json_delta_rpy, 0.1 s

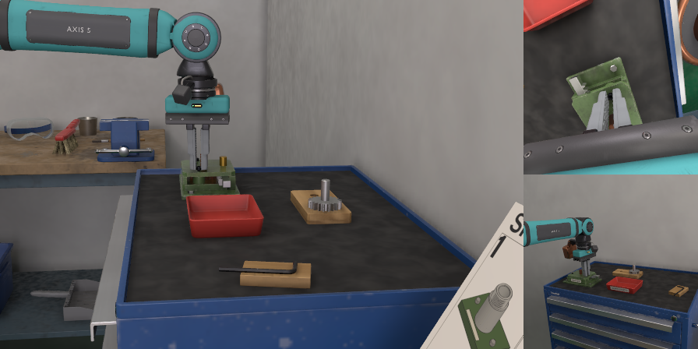R 689 -125 1020, 1 0 -100, -97 25 -1, 9. Camera 494 -1310 1277, 25 94 -23, 97 -25 1

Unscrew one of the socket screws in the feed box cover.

{"arm": {"rotation": {"roll": 0.0, "pitch": 0.2, "yaw": 11.8}, "grip": 0.00}}
